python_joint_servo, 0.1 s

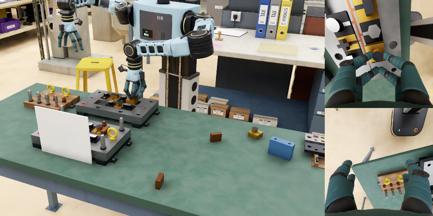R joints 63 112 -56 129 -77 91 110, 303 -421 217, 0 0 -100, 0 100 0, 112, tips 19 -66 131, 19 66 131, -19 66 131, -19 -66 131. L joints 89 35 -102 120 -96 80 -92, 357 73 89, -3 0 -100, -100 -4 3, 17, tips 18 14 131, 19 -19 131, -19 -5 127, -19 6 127. Torso joints 740. Base. Camera 1420 997 717, -73 -53 -44, -59 80 1
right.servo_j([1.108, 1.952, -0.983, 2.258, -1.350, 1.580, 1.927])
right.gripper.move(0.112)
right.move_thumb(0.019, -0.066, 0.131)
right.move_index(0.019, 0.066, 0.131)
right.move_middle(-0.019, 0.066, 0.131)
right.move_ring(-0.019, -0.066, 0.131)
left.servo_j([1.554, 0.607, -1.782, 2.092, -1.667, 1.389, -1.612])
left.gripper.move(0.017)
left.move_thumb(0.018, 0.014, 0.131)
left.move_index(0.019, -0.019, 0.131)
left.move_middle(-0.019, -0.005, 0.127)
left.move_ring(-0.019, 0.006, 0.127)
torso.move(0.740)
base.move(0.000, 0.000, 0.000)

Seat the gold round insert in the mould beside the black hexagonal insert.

left.servo_j([1.557, 0.595, -1.804, 2.129, -1.736, 1.388, -1.550])
left.gripper.move(0.002)
left.move_thumb(0.018, -0.007, 0.121)
left.move_index(0.019, 0.016, 0.111)
left.move_middle(-0.019, 0.014, 0.115)
left.move_ring(-0.019, -0.013, 0.115)
